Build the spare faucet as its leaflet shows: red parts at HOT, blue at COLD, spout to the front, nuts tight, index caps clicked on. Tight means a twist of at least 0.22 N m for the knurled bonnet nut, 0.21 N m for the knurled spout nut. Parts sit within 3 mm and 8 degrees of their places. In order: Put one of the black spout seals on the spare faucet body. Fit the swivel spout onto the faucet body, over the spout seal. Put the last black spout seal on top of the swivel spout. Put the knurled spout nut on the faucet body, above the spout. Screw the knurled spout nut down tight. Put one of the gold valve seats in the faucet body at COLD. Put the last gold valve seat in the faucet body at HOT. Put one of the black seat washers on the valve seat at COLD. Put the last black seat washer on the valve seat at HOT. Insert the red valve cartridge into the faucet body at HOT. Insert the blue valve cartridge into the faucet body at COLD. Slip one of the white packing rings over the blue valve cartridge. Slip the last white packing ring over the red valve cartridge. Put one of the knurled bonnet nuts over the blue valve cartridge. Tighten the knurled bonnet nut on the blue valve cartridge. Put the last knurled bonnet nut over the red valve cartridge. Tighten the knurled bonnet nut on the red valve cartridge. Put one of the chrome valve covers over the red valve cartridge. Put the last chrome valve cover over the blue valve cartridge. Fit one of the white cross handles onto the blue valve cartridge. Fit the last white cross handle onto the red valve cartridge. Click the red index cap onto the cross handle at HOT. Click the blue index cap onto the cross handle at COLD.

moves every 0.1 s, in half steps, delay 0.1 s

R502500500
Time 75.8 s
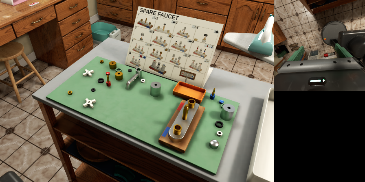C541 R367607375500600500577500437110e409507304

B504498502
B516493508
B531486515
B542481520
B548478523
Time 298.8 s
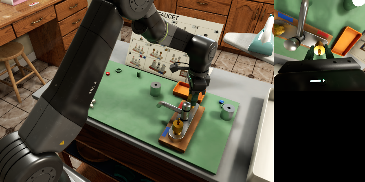C541 R552658415500600500511500599035e491540376

R498498498500610500500
R498498498500610500500
R498498498500610500500
R498498498500608500500
R498498498500608500500
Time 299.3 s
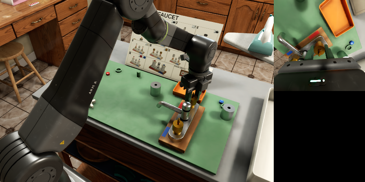C541 R552658415500600500591500542035e491540376

R498498498500610500500
R498498498500610500500
R498498498500610500500
R498498498500610500500
R498498498500610500500
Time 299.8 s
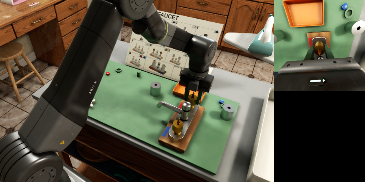C541 R552658415500600500583500444035e491540376

R498498498500608500500
R498498498500608500500
R498498498500610500500
R498498498500610500500
R498498500500610500500
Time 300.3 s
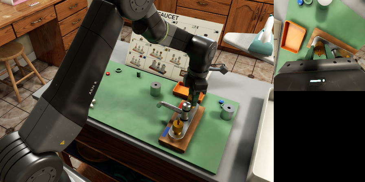C541 R552658415500600500495500400035e491540376

R498498500500610500500
R498498500500610500500
R498498500500608500500
R498498500500608500500
R498498500500610500500
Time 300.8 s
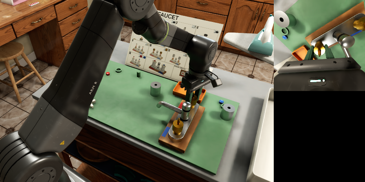C541 R552658415500600500412500452035e491540376

R498498500500610500500
R498498500500610500500
R498498500500602500510
R498498500500564500509
hold
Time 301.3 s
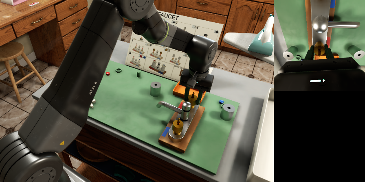C541 R552658415500600500410500544035e491540376

R498498500500504500500
hold
hold
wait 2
R498498498500454500500
R498498498500408500500
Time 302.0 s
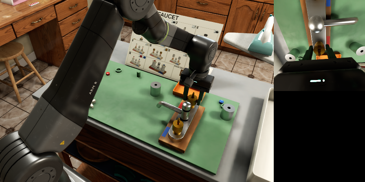C541 R552658415499600500407500536044e491540376

R498498500500392500500
R498498500500392500500
R498500500500390500500
R498500498502390500500
R498498498502390500500
